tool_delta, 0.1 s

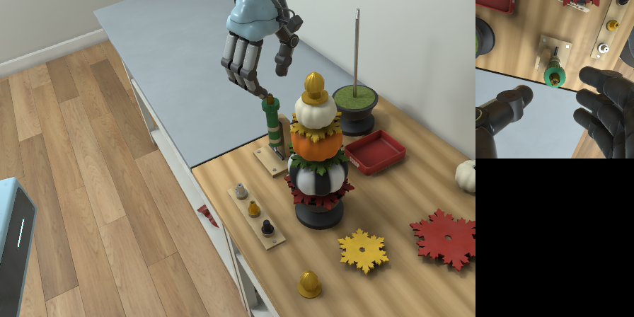R -16 492 767, 0 100 -1, -79 -1 -62, 54, tips 0 -40 176, 30 38 178, 0 38 178, -30 38 178. Camera 730, -10 68 73, 99 15 0

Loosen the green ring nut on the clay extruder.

R500500502500500500501t500500500i500500500m500500500r500500500
